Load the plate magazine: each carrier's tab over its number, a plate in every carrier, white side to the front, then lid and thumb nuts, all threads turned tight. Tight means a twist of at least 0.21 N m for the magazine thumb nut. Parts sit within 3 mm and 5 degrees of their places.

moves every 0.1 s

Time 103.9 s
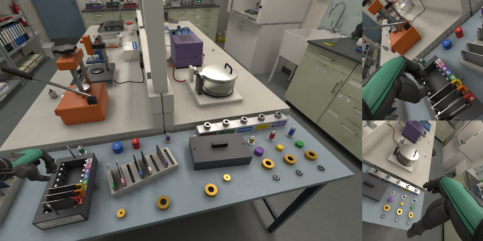C541 R599525340501600501497499600096t515488623i521606624m504606625r487607622l472604602e621538263 L397620325505600507501507400009t515465624i523442626m506441625r490459564l479461558e384575214 E498541

L534499518499531502500l500500502e481480532
L535500518499531502500r500501501e486484536
L534500517499531502500r500501501e492491538
L534499518499531502500e501503539
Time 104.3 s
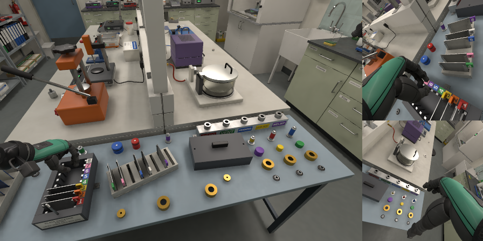C541 R599525340501600501497499600096t515488623i521606624m504606625r487607622l472604602e621538262 L412619332504600503457504410009t515465624i523442626m506441625r490460566l478461559e378568228 E498541

L535500518499531502500e509514540
L535501518499531502500e516519541
L533503517499531502500
L529508515500526502500
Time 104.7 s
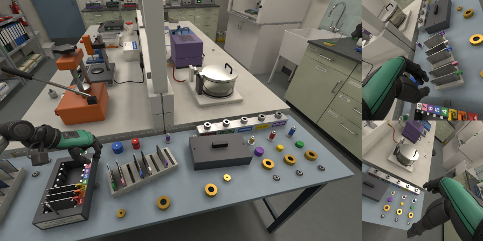C541 R599525340501600501497499600096t515488623i521606624m504606625r487607622l472604602e621538262 L426620339501600500422501438009t515465624i523442626m506441625r490460566l478461560e384575246 E498541

L522520511500518501500
L513528506500509500500
L505531502500503500500
L500524500
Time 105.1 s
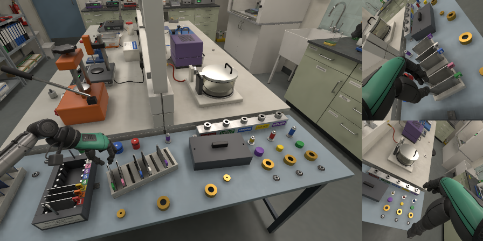C541 R599525340501600500497500600096t515488623i521606624m504606625r487607622l472604602e621538262 L432630342500600500412500452009t515465624i523442626m506441625r490460566l478461560e390580253 E498541

L499512499
hold
hold
hold
hold
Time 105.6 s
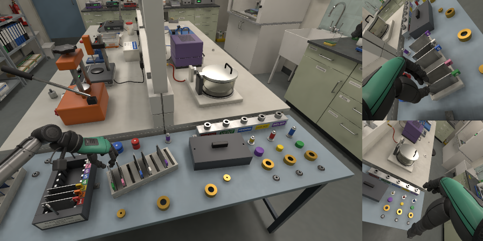C541 R599525340501600501497500600096t515488623i521606624m504606625r487607622l472604602e621538262 L432633342500600500412500452009t515465624i523442626m506441625r490460566l478461560e391581252 E498541

hold
L500499500
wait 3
L499506501
L498512502
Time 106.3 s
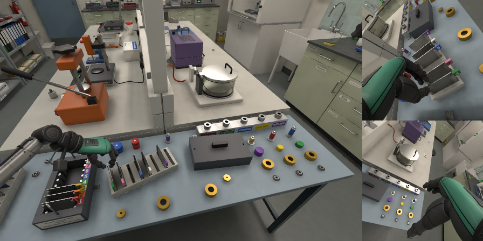C541 R599525340501600501497499600096t515488623i521606624m504606625r487607622l472604602e621538262 L432635342500600500412500452009t515465624i523442626m506441625r490460566l478461560e391581253 E498541

L499515502
L499514501
L500509500
hold
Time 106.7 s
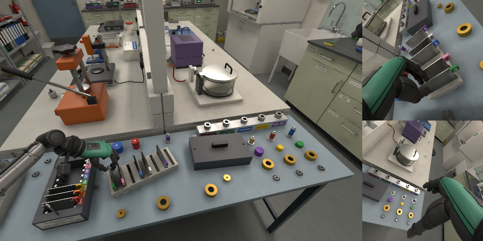C541 R599525340501600501497500600096t515488623i521606624m504606625r487607622l472604602e621538262 L432640343500600500412500452009t515465624i523442626m506441625r490460566l478461560e393583253 E498541

hold
hold
Lt500496501i500506500m500505500
hold
Lt500496500i500506500m500505500
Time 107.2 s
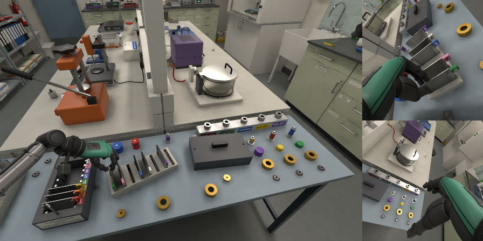C541 R599525340501600501497500600096t515488623i521606624m504606625r487607622l472604602e621538262 L432640343500600500412500452003t515463625i524446626m506444625r490460566l478461560e393583253 E498541

Lt500494500i500504500m500505500
L500493500t501492497i499505498m500503498r500500499l501499499
L500482500t502485494i498508496m499505496r500500497l501499498
L500469500t503479491i497510495m499508495l501499497
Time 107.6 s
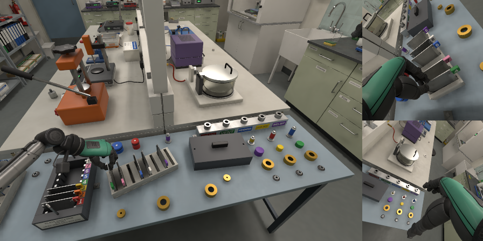C541 R599525340501600500497500600096t515488623i521606624m504606625r487607622l472604602e621538262 L432636343500600500412500452000t515460624i524448626m506447625r490460565l479461559e392582253 E498541

L500458499t502481492r500500497
L500449499500499500500i497511495r500500497l501500498
L500441500500497500500l500500498
L495445498500491500500i498511496r500500497l500500498
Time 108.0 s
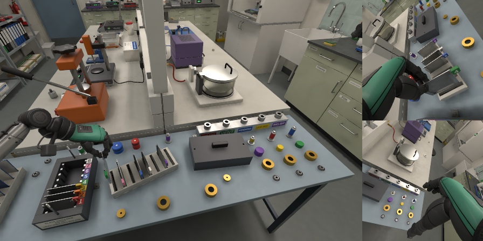C541 R599525340501600500497500600096t515488623i521606624m504606625r487607622l472604602e621538262 L432616343500600501413500450000t514459624i523448625m506447625r490460561l479460556e387576254 E498541

L484458494500483499500
L474476490500477498500r500499497l500499498
L466490487501473498500
L463498486501471498500
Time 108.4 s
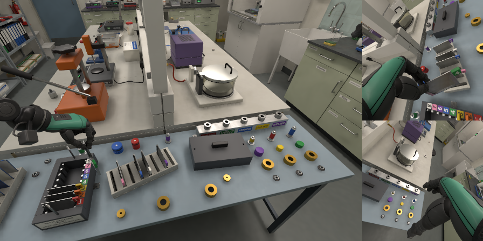C541 R599525340501600500497500600096t515488623i521606624m504606625r487607622l472604602e621538262 L422604339501600501433502426000t515459624i524448626m506447625r490459558l478459553e379568244 E498541

L462500486501470498500r500499498l500499498
L463500487501470498500e490483465
L464500487501471498500e499498468
L463500487501471498500r499499499
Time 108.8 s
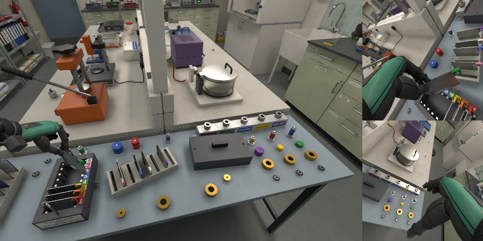C541 R599525340501600501497500600096t515488623i521606624m504606625r487607622l472604602e621538262 L406604334503600504470505405000t515459624i524449626m506447625r490458556l478458551e375562229 E498541

L462500486501470498500
L465507487500472499500
L471515490500477499500
L481525494500484500500
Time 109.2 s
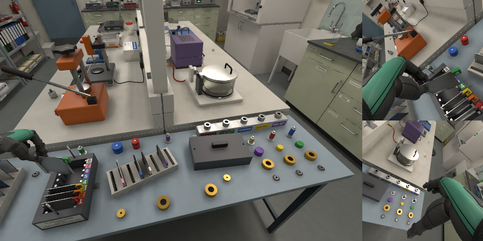C541 R599525340501600501497499600096t515488623i521606624m504606625r487607622l472604602e621538262 L392606329503600507509507401000t515459624i524449626m506447625r489458556l478458551e379569219 E498541

L491536497499490500500
L497539499499495500500
L500535500500497500500
L500524500
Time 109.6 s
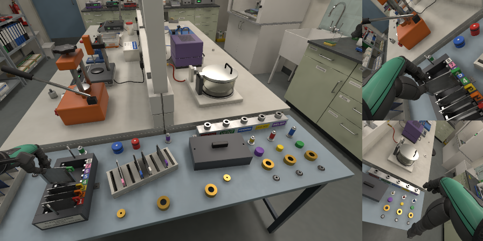C541 R599525340501600500497500600096t515488623i521606624m504606625r487607622l472604602e621538262 L389621328503600507519506402000t515459624i524449626m506447625r489458556l478458551e383575217 E498541

L501511500
L500503500
hold
hold
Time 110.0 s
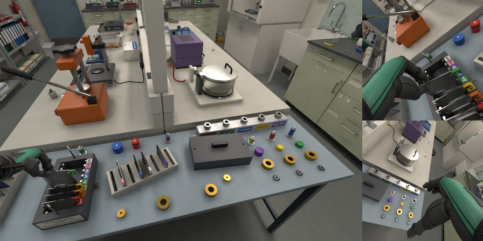C541 R599525340501600501497499600096t515488623i521606624m504606625r487607622l472604602e621538262 L389624329503600507519506402000t515459624i524449626m506447625r489458556l478458551e384576217 E498541

L500502499499496500500
L500506499499492500500
L501509500499492500500
L501511500500494500500t504482493i496511495r500499500
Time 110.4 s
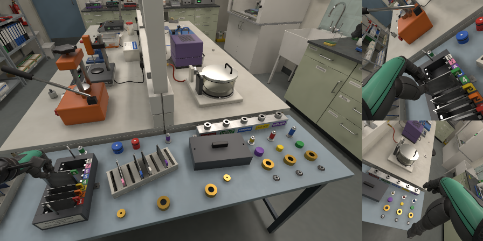C541 R599525340501600501497500600096t515488623i521606624m504606625r487607622l472604602e621538262 L390627328502600506527505404000t515459624i524449626m506447625r489458556l478458551e386579218 E498541

L501514500
L500517500
L500520500
L500522499
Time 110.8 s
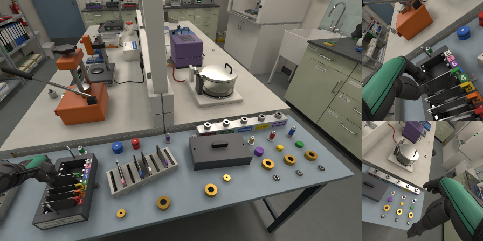C541 R599525340501600501497499600096t515488623i521606624m504606625r487607622l472604602e621538262 L390634328502600506529505405000t515459624i522448625m506447625r490457556l478458551e388581218 E498541

L500519499
L500513500
L500506500
hold
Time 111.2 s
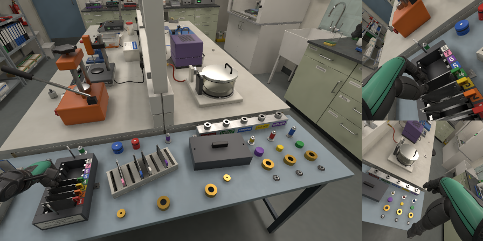C541 R599525340501600501497500600096t515488623i521606624m504606625r487607622l472604602e621538262 L390640328502600506529505405000t515459624i522448625m506447625r490457556l478458551e390583218 E498541

hold
L500500500t502486495i499508497m499506498
Lt501495498i500503499m500502499
Lt500501500i500499500m500499500
Lt500501500
Lt500501500i500498500m500498500
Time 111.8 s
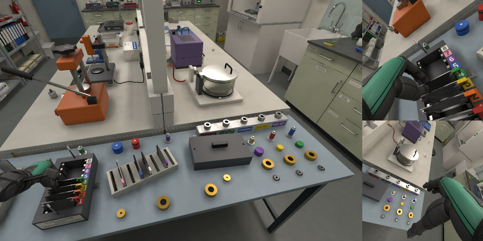C541 R599525340501600501497499600096t515488623i521606624m504606625r487607622l472604602e621538262 L390640328502600506529505405000t514461624i523447626m506445625r490457556l478458551e390583218 E498541

Lt500502500i500498500m500498500
Lt500504500i499496500m500496500
Lt501503500m500497500
Li500496500r500500503l500500503
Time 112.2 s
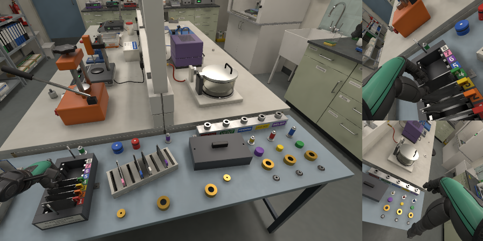C541 R599525340501600501497500600096t515488623i521606624m504606625r487607622l472604602e621538262 L390640328502600506529505405007t514465624i522443626m506442625r490457556l478458551e390583218 E498541

hold
L500499500r500500502l500500501
L500496500r500501501l500501501
L500491500r500502502
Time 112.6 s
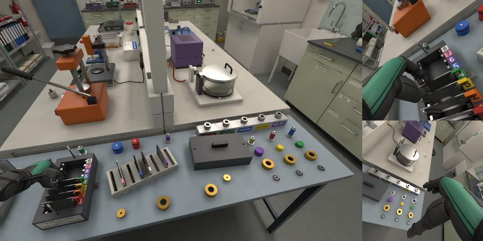C541 R599525340501600501497500600096t515488623i521606624m504606625r487607622l472604602e621538262 L390639328502600506529505405008t515465624i523441626m506442625r490458559l478459554e389583218 E498541

L500479500r500502503l500500502e491491500
L502466500499501500500i501500500r500501504l501500502
L508456503499505500500r500501505l502502503
L518455507499510500500r500501503l501502503
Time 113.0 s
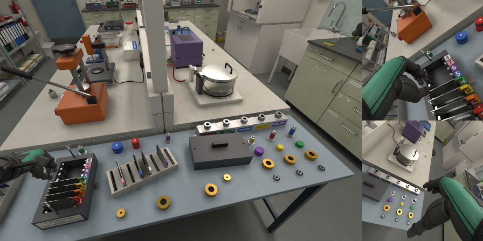C541 R599524340501600501497499600096t515488623i521606624m504606625r487607622l472604602e621538263 L392624329502600506525505403008t515465624i524441626m506442625r490460564l479460557e385578218 E498541

L533471513499520501500r500500502l501501503
L545488519499528501500r500500501l500500502
L551498522499532501500
L552500523500533501500
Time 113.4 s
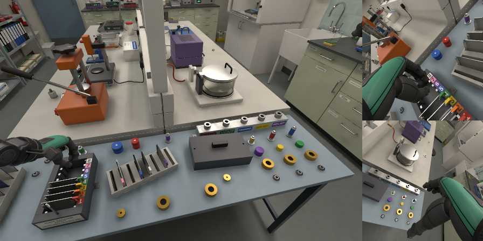C541 R599525340501600501497499600096t515488623i521606624m504606625r487607622l472604602e621538262 L411619337502600503485503401008t515465624i524441626m506442625r490460566l479461559e380572229 E498541

L552501523500533501500
L553501523499533501500
L554500524499533501500
L554500524500533501500
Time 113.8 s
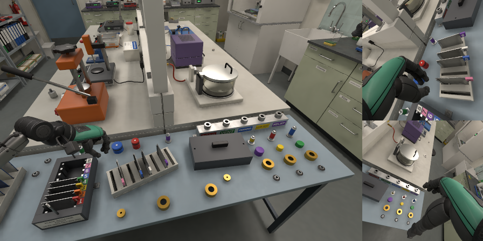C541 R599524340501600501497499600096t515488623i521606624m504606625r487607622l472604602e621538263 L433619346501600501441501419008t515465624i524441626m506442625r490460566l479461559e385577247 E498541

L554500524500533501500
L551502522500531501500
L541512518500525500500
L528524512500517500500
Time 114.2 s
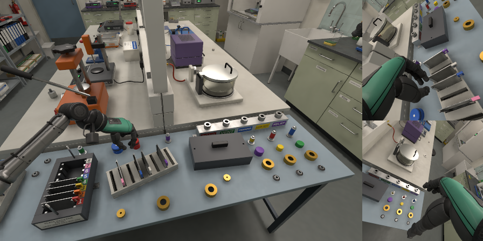C541 R599525340501600500497500600096t515488623i521606624m504606625r487607622l472604602e620538262 L452622354500600500414500449008t515465624i524441626m506442625r490460566l479461559e398581266 E498541

L513531506500508500500
L504530501
L500519499
hold
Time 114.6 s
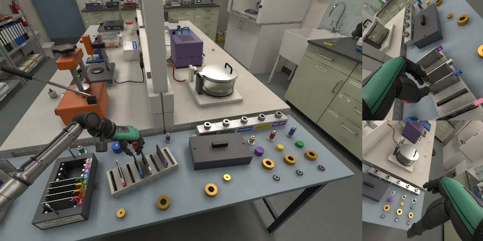C541 R599524340501600501497499600096t515488623i521606624m504606625r487607622l472604602e621538263 L455632355500600500412500453008t515465624i524441626m506442625r490460566l479461559e404584268 E498541

L499500500
hold
L500501500
L500507500
L500514499500501500500
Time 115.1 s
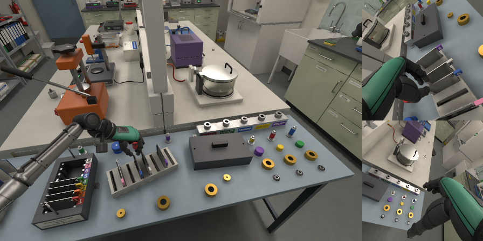C541 R599525340501600501497500600096t515488623i521606624m504606625r487607622l472604602e621538262 L455633355500600500412500452008t515465624i524441626m506442625r490460566l479461559e404584268 E498541

L500517499
L501515500
L500509500
hold
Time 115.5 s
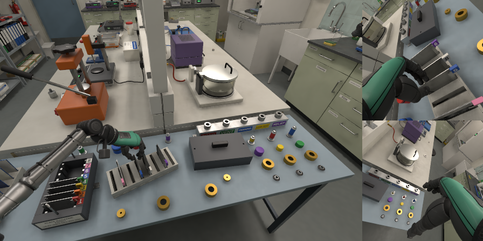C541 R599525340501600501497500600096t515488623i521606624m504606625r487607622l472604602e621538262 L455639355500600500412500453008t515465624i524441626m506442625r490460566l479461559e405585267 E498541

hold
hold
Lt500495500i500506500m500504500
hold
